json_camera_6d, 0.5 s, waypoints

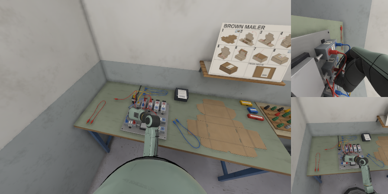R -70 123 830, 6 -9 99, -99 -12 5, 0, tips 22 42 129, 24 70 130, 8 53 84, -13 49 76. Base. Head 7 46. Camera 755, 0 -70 -72
{"arm": {"position": [-0.070, 0.123, 0.830], "rotation": [-0.111, 0.989, 0.097, -0.992, -0.116, 0.046], "gripper": 0.000, "thumb": [0.022, 0.042, 0.129], "index": [0.024, 0.070, 0.130], "middle": [0.008, 0.053, 0.084], "ring": [-0.013, 0.049, 0.076]}, "base": [0.000, 0.000, 0.000], "head": [0.115, 0.801]}

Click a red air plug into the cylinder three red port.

{"arm": {"position": [-0.069, 0.106, 0.821], "rotation": [-0.105, 0.990, 0.089, -0.993, -0.110, 0.050], "gripper": 0.008, "thumb": [0.023, 0.037, 0.129], "index": [0.024, 0.075, 0.130], "middle": [0.008, 0.053, 0.088], "ring": [-0.013, 0.049, 0.080]}, "base": [0.000, 0.000, 0.000], "head": [0.115, 0.802]}
